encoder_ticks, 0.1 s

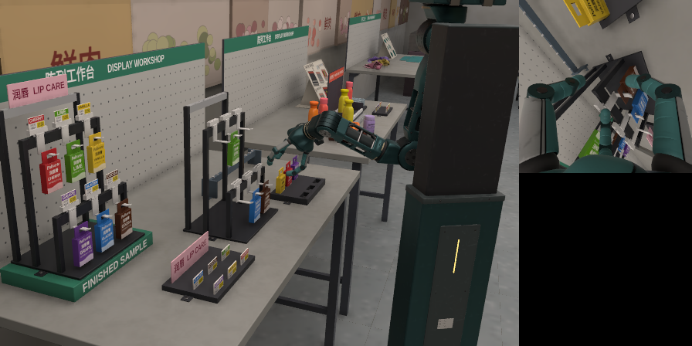R joints -79 1 115 -53 -75 -93, 273 399 166, 31 52 -80, -95 10 -30, 70, tips 0 -43 153, 37 21 152, -38 22 152. Torso joints 803. Base. Camera -1390 771 700, 93 -17 -32, -17 -98 3
1147,2057,3355,1449,1195,993,70,0,-43,153,37,21,152,-38,22,152,803,0,0,2048

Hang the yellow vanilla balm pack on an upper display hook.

1233,2012,3337,1482,1293,987,70,0,-44,152,38,22,152,-38,22,152,803,0,0,2048
